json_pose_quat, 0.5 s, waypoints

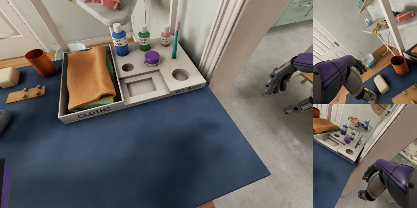R 405 -228 122, 0 0 -100, 94 35 0, 34, tips 15 22 124, 21 71 126, 4 71 125, -12 72 122. L 422 552 149, 8 9 -99, -90 -43 -11, 62, tips 15 -8 125, 24 -85 125, 7 -85 125, -10 -40 66. Base. Head 8 56. Camera 197 10 356, 55 8 -83, 14 -99 0
{"right": {"position": [0.405, -0.228, 0.122], "rotation": [0.000, -0.570, -0.822, -0.001], "gripper": 0.034, "thumb": [0.015, 0.022, 0.124], "index": [0.021, 0.071, 0.126], "middle": [0.004, 0.071, 0.125], "ring": [-0.012, 0.072, 0.122]}, "left": {"position": [0.422, 0.552, 0.149], "rotation": [0.057, -0.846, 0.530, -0.010], "gripper": 0.062, "thumb": [0.015, -0.008, 0.125], "index": [0.024, -0.085, 0.125], "middle": [0.007, -0.085, 0.125], "ring": [-0.010, -0.040, 0.066]}, "base": [0.000, 0.000, 0.000], "head": [0.138, 0.978]}

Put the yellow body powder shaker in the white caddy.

{"right": {"thumb": [0.015, 0.022, 0.125], "middle": [0.004, 0.072, 0.126], "ring": [-0.012, 0.071, 0.122]}, "left": {"position": [0.408, 0.604, 0.097], "rotation": [-0.001, -0.883, 0.470, -0.001], "ring": [-0.010, -0.041, 0.065]}, "head": [0.138, 0.975]}
